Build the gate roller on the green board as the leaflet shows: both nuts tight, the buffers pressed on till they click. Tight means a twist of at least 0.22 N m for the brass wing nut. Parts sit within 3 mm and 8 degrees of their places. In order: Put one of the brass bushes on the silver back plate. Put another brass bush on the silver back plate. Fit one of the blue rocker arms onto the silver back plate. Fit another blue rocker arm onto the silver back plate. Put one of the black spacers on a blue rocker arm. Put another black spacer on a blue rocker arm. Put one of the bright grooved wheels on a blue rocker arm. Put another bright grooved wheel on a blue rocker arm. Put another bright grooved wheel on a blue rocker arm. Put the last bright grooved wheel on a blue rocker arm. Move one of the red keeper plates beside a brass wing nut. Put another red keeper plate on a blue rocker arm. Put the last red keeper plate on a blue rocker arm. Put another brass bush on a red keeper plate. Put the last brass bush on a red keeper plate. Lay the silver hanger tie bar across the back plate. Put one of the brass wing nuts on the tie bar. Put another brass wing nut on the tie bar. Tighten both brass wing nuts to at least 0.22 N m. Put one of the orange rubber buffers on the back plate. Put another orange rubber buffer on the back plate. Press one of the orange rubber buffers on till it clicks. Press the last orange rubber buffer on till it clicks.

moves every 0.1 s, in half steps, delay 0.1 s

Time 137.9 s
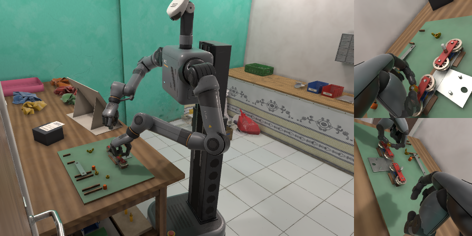C523 R416661575501600500466500406012t517526608i526566609m506543575r487540566e450594682 L437671517497600500598503518003t517468607i525443609m506455563r486457556e545631485

L500512500
L500512500
L500510500i499508496
L500508500
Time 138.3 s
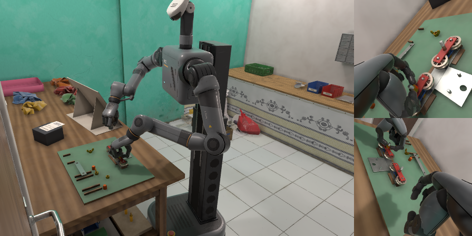C523 R416661575501600500466500406012t517526608i526566609m506543575r487540566e450594682 L437674517497600500598503518003t517468607i525443609m506455563r486457556e545631485

hold
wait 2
L500500500t501496499i500504498
L500502500t500500499i500501500
L500500500t500501500i500499500
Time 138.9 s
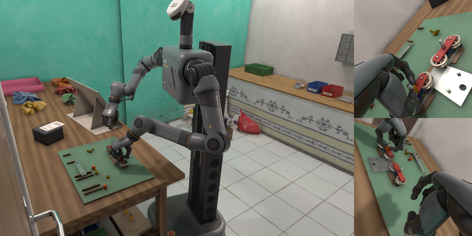C523 R416661575501600500466500406012t517526608i526566609m506543575r487540566e450594682 L437675517496600500598503518003t517469607i525443609m506455563r486457556e545631486

L501496498
L498478490t500501500
L493466477500496500500t500502500i500499500
L479478447499490497500t501506500i501492499m500501503r500501502
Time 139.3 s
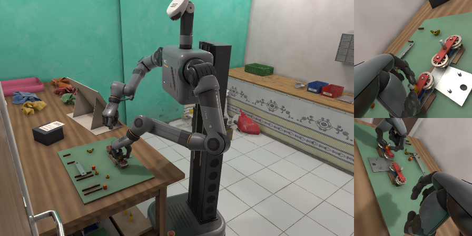C523 R416661575501600500466500406012t517526608i526566609m506543575r487540566e450594682 L437673516496600500598503518005t516470607i525442610m506455563r486457556e545631485

L471500417500486496500t501503500m500502507r500502506
L465516404500482496500m500502507r500503507e480488476
L466524407500482496500i500499500m500501507r500501506
L475528426501486498500m500500505r500500504
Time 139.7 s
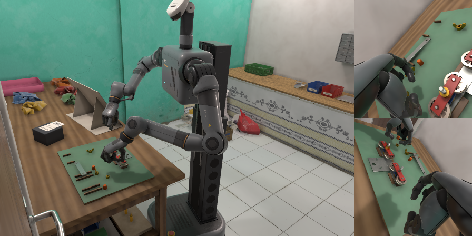C523 R416660575501600500466500406012t517526608i526566609m506543575r487540566e450594682 L432672501499600500596501528012t517474607i526434609m506457569r487460562e542629481

L484526452501490498500m500499504r500500503
L493516477r500500502
hold
hold
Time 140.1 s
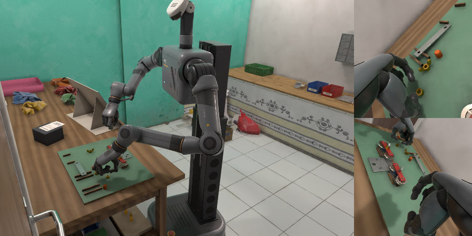C523 R416661575501600500466500406012t517526608i526566609m506543575r487540566e450594682 L428677490501600501594499535012t517474607i526435609m506456574r487460566e539628479

hold
L500508500
L500516500
L500520500
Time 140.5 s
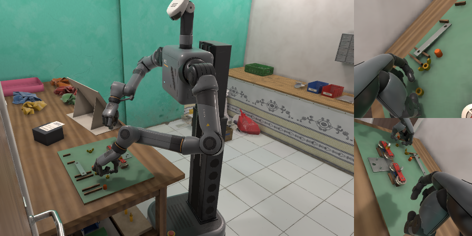C523 R416661575501600500466500406012t517526608i526566609m506543575r487540566e450594682 L428678489501600500594499535012t517474607i526435609m506456575r487460566e539628480

L500522500
L502520501
L502516501
L500508500
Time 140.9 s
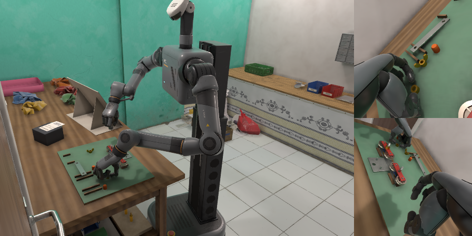C523 R416661575501600500466500406012t517526608i526566609m506543575r487540566e450594682 L428682490501600500594499535012t517474607i526435609m506456575r487460566e539629481

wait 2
Lt500498500i500502500
Lt500496500i500505500
hold
Lt500497500i500505500
